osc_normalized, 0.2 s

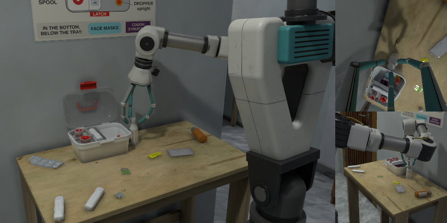R 630 31 100, 18 11 -98, -97 19 -15, 42, tips 0 -27 199, 24 14 200, -24 13 200. Base. Camera -397 578 558, 78 -53 -35, -55 -83 3

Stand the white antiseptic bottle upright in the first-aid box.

[0.000, 0.000, 0.000, 0.000, 0.000, 0.000, 0.60, 0.000, 0.019, 0.000, -0.022, -0.010, 0.000, 0.029, -0.014, -0.002, 0.000, 0.000, 0.000]
